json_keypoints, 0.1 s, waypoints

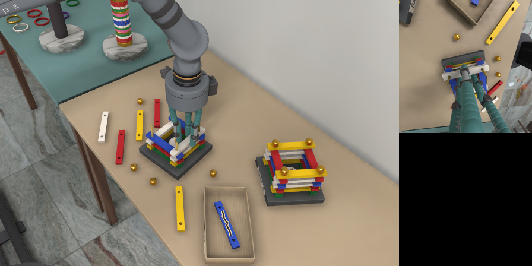R 636 -109 86, 1 0 -100, -75 -66 -1, 27. Camera 256 -592 760, 45 51 -73, 78 -63 4
{"arm": {"points": [634.9, -109.0, 206.2, 653.4, -93.2, 86.4, 617.8, -124.2, 86.1]}}

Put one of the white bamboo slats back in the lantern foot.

{"arm": {"points": [634.1, -108.2, 206.7, 659.3, -87.6, 86.9, 611.9, -129.6, 86.5]}}
